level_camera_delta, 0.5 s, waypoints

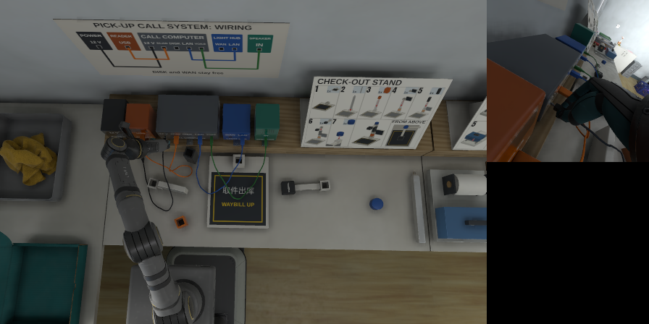R -280 1176 336, 2 93 35, 100 0 -5, 2, tips 14 28 105, 13 48 106, 6 38 53. Base. Camera 1314, 0 98 22, 100 0 0

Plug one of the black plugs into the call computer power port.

R499500504500500500499t501509497i502490496 B500500500
